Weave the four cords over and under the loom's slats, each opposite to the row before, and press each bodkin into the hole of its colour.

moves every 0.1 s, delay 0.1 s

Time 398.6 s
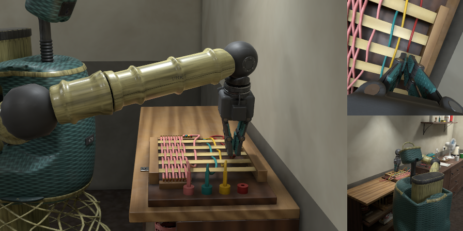C515 R540595518499599516600500505007e429559469

R502493486511500500500
R503495485515500500500e497515494
R503499486517500501500e496520493
R503502488517500501500
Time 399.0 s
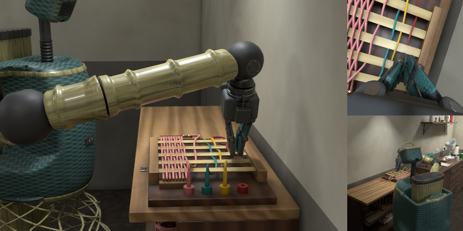C515 R541593512499595531600500505007e427563467

R502503491516500500500
R501503493515500500500
R500502496511500500500
R500502499506500500500
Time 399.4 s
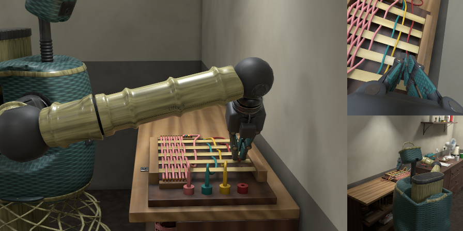C515 R542594508498584554600500505007e426570464

hold
R500500501501500500500
hold
hold
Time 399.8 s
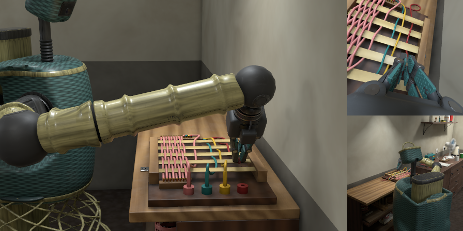C515 R542595507498581559600499505007e426572464

R499500501499500500511
hold
hold
R500499500
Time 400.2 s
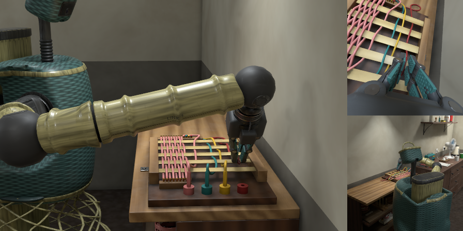C515 R542595507498581559600499505017e425572464

R500498501499500500500
R500494506492500500500
R500490512485500500500
R500489518482500500500
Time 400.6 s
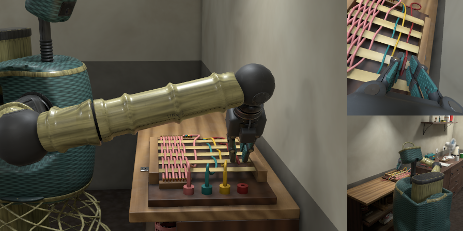C515 R542594508498584555600500505018e426570464

R499492520483500499500e506483507
R499496513489500499500
hold
hold
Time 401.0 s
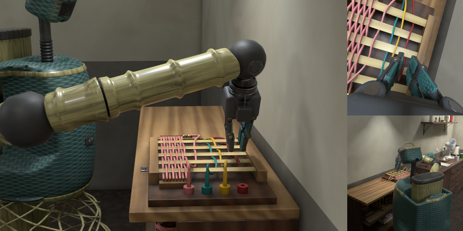C515 R541590515499594534600499505018e428563467

hold
hold
R500502505498501500500
R501506509496502500500
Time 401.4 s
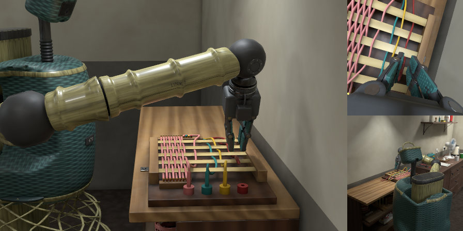C515 R541590515499594534600500505018e428563467

R501510512495502501500
R500512512495502501500
R500511509496501500500
R500508505
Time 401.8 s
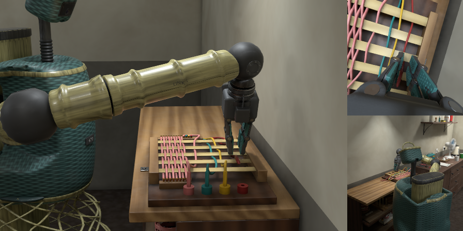C515 R542595519499596528600501502018e429561468

R500504502
hold
hold
hold
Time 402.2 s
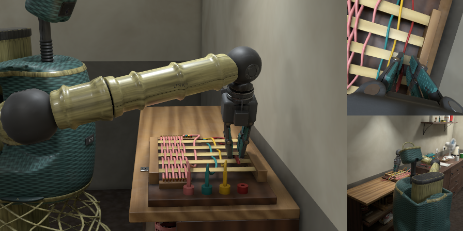C515 R542597520499597526600500502018e429562468

hold
R500500500500500500482
hold
hold
hold
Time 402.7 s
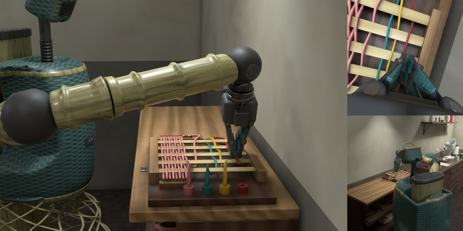C515 R542597520499596526600500502004e429562468

R500498501502500500500
R499495500507499500500
R499493499511498500500
R499493498512498500500e499511496
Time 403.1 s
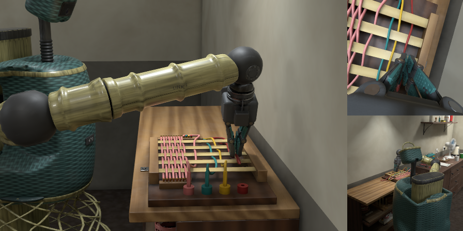C515 R541596520499594533600500503004e429562468

R500494498511498500500e498512496
R500496498510499500500e499509497
R500497498510500500500e499509497
R500497498510500500500
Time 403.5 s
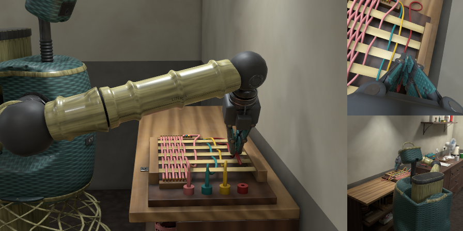C515 R541594519498588548600500505004e428567466

R500498498509500501500
R500498497509500501500
R500497497510500500500
R500497497510500500500
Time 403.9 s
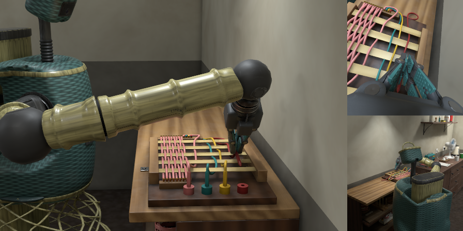C515 R541593517497580560600500505004e427571465

R500498495511500500500
R500497492515500501500
R500499489514500501500
R501504487
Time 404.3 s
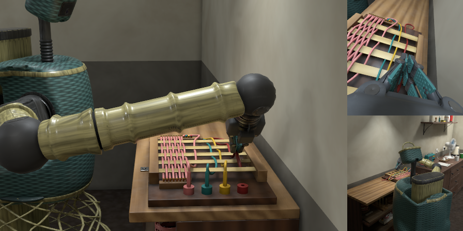C515 R541592514496567575600500505004e426575463

R500505489499500500500
R500505491492500499500e500499500
R500506492487500499500
R501507492485500500500
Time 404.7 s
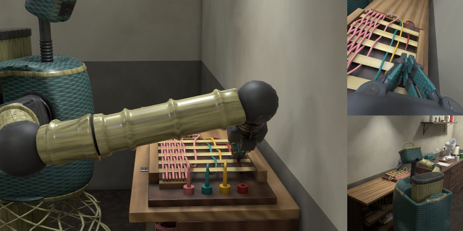C515 R542594509497570572600500505004e426577463

R501507492484500500500
R500508492483500499500
R500507494486500499500
R500503497
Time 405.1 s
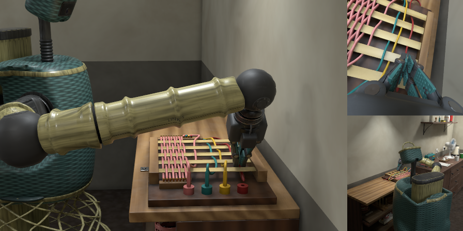C515 R542598505497584553600500505004e426572464

hold
hold
hold
hold
R500499501500500500512
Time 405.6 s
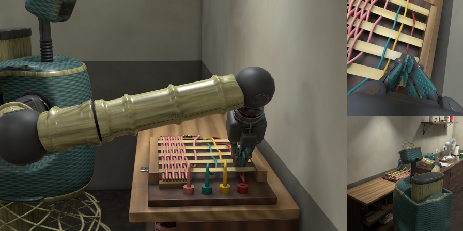C515 R542598505498586551600500505004e426571464

hold
hold
hold
R500494499
